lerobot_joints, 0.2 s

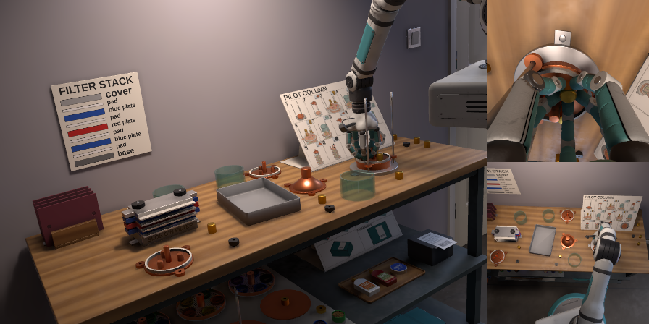R joints 32 63 82 -2 35 35, 568 -325 54, -1 -3 -100, 42 -91 2, 19, tips 0 -18 146, 17 -6 145, 11 14 146, -10 14 145, -16 -5 146. Torso joints 837. Base. Camera -131 1045 515, 65 -71 -28, -76 -64 -12
{"j1.pos": 32.1, "j2.pos": 62.5, "j3.pos": 81.7, "j4.pos": -2.4, "j5.pos": 35.2, "j6.pos": 35.3, "grip.pos": 12, "thumb_x.pos": 0.0, "thumb_y.pos": -17.9, "thumb_z.pos": 145.5, "index_x.pos": 17.4, "index_y.pos": -5.9, "index_z.pos": 145.2, "middle_x.pos": 10.7, "middle_y.pos": 13.8, "middle_z.pos": 145.9, "ring_x.pos": -9.8, "ring_y.pos": 13.6, "ring_z.pos": 145.2, "little_x.pos": -15.9, "little_y.pos": -5.4, "little_z.pos": 146.0, "t1.pos": 836.8, "forward.pos": 0.0, "left.pos": 0.0, "turn_left.pos": 0.0}

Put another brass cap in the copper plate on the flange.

{"j1.pos": 32.1, "j2.pos": 62.5, "j3.pos": 81.8, "j4.pos": -2.3, "j5.pos": 35.3, "j6.pos": 35.2, "grip.pos": 12, "thumb_x.pos": 0.0, "thumb_y.pos": -17.8, "thumb_z.pos": 144.5, "index_x.pos": 16.5, "index_y.pos": -5.0, "index_z.pos": 144.4, "middle_x.pos": 10.4, "middle_y.pos": 14.3, "middle_z.pos": 144.5, "ring_x.pos": -10.8, "ring_y.pos": 14.6, "ring_z.pos": 144.1, "little_x.pos": -15.3, "little_y.pos": -5.0, "little_z.pos": 145.5, "t1.pos": 836.7, "forward.pos": 0.0, "left.pos": 0.0, "turn_left.pos": 0.0}
